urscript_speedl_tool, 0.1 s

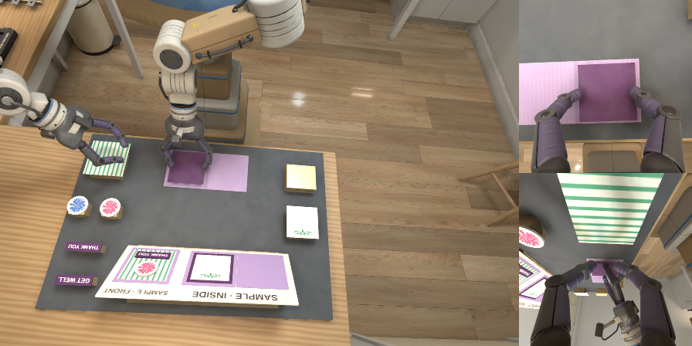R -281 630 320, 53 85 -2, 4 0 100, 25, tips 0 -21 146, 0 20 146. L -125 685 319, -1 90 -44, -100 1 4, 71, tips 0 45 146, 0 -43 146. Base. Camera 718, 9 91 40, 100 -10 0

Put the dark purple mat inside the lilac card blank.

speedl(in_tool([0.000, 0.000, 0.000, 0.00, 0.00, 0.00]), a=5) # right
rq_move(204) # right
set_thumb([0.000, 0.000, 0.000]) # right
set_index([0.000, 0.000, 0.000]) # right
speedl(in_tool([-0.001, 0.006, 0.018, -0.03, 0.01, -0.02]), a=5) # left
rq_move(141) # left
set_thumb([0.000, 0.000, 0.000]) # left
set_index([0.000, 0.000, 0.000]) # left
set_base([0.000, 0.000, 0.00])
